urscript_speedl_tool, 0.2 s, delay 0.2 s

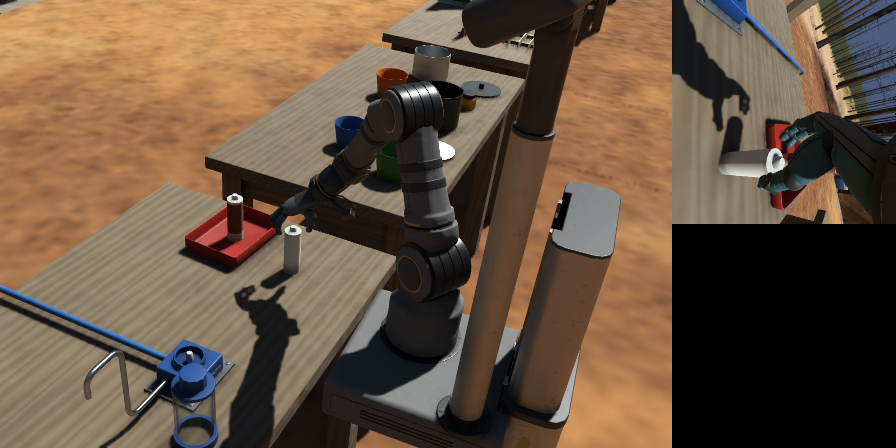R -33 880 1320, -5 95 31, -99 0 -17, 53, tips 13 7 105, 18 72 106, 3 73 105. Base. Camera 1003, 4 55 84, 100 -7 0

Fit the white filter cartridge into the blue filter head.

speedl(in_tool([-0.001, -0.003, 0.012, 0.00, 0.00, 0.00]), a=5)
rq_move(161)
set_thumb([-0.003, 0.014, 0.000])
set_index([0.000, 0.000, 0.000])
set_middle([0.000, -0.008, 0.000])
set_base([0.000, 0.000, 0.00])
